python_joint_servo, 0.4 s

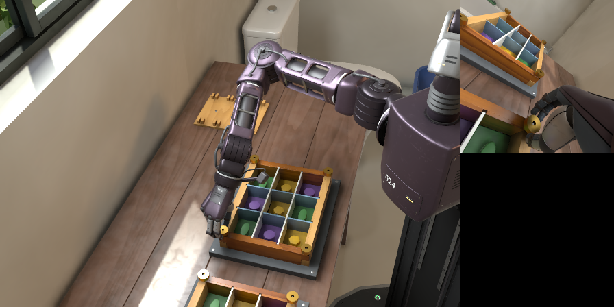R joints 94 72 -115 121 60 -38 33, 449 -223 77, 0 1 -100, 87 49 0, 24, tips 9 22 104, 19 60 105, 5 57 104, -8 36 47, -18 35 43. Torso joints 654. Base. Camera 738 563 1076, -29 -69 -67, -89 44 -7
arm.servo_j([1.648, 1.264, -2.004, 2.107, 1.054, -0.665, 0.571])
arm.gripper.move(0.024)
arm.move_thumb(0.009, 0.022, 0.104)
arm.move_index(0.019, 0.060, 0.105)
arm.move_middle(0.005, 0.057, 0.104)
arm.move_ring(-0.008, 0.036, 0.047)
arm.move_little(-0.018, 0.035, 0.043)
torso.move(0.654)
base.move(0.000, 0.000, 0.000)

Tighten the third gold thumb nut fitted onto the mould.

arm.servo_j([1.679, 1.250, -2.034, 1.994, 1.510, -0.584, -0.089])
arm.gripper.move(0.032)
arm.move_thumb(0.013, 0.017, 0.105)
arm.move_index(0.019, 0.061, 0.105)
arm.move_middle(0.005, 0.062, 0.105)
arm.move_ring(-0.008, 0.034, 0.054)
arm.move_little(-0.018, 0.033, 0.049)
base.move(0.000, 0.000, -0.001)
